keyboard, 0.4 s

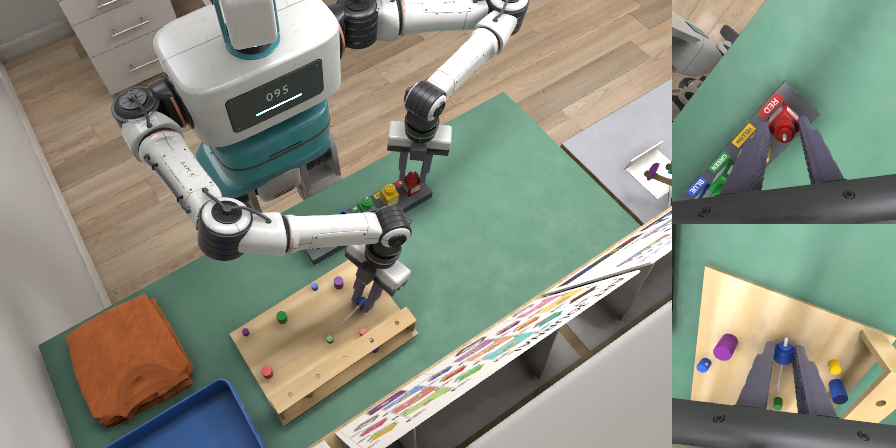R 24 1149 424, -19 96 -20, 72 0 -70, 23. L 146 1091 710, 0 100 0, 99 0 -12, 36. Base. Camera 1178, -3 88 47, 100 3 0

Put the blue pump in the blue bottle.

R> a2 r24 w6 i5 q2 x23 L> r19
